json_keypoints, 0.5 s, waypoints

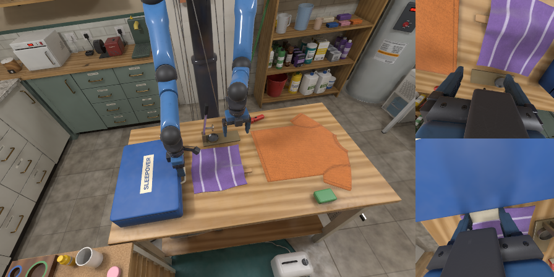R 655 -215 90, 0 0 -100, -100 1 0, 60. L 558 63 171, 0 0 -100, 0 -100 0, 94. Base. Camera 1151 -98 837, -66 3 -75, 14 99 -8
{"right": {"points": [654.6, -214.7, 209.9, 694.5, -215.2, 90.0, 614.7, -214.6, 89.9]}, "left": {"points": [558.0, 62.5, 291.1, 557.9, 5.5, 171.1, 557.9, 119.5, 171.1]}, "base": [0.0, 0.0, 0.000]}

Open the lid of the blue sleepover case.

{"right": {"points": [655.8, -213.2, 224.4, 694.4, -216.6, 104.6, 618.0, -215.7, 104.3]}, "left": {"points": [558.0, 62.4, 290.9, 558.0, 5.4, 170.9, 558.0, 119.4, 171.0]}, "base": [0.1, -0.2, 0.000]}
